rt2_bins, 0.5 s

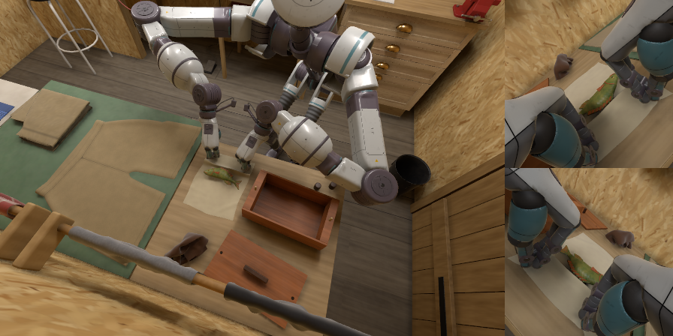R 614 -80 821, 2 2 -100, 84 54 3, 0, tips 21 52 153, 30 63 155, 7 60 153. L 574 55 822, 2 0 -100, -100 -6 -2, 0, tips 21 -49 154, 30 -64 155, 6 -61 155. Camera 974 356 1690, -40 -27 -88, -59 81 2

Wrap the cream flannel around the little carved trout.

0 128 128 128 128 128 128 197 125 86 139 130 164 136 127 155 132 128 128 128 128 128 128 194 128 148 129 128 107 130 128 106 130
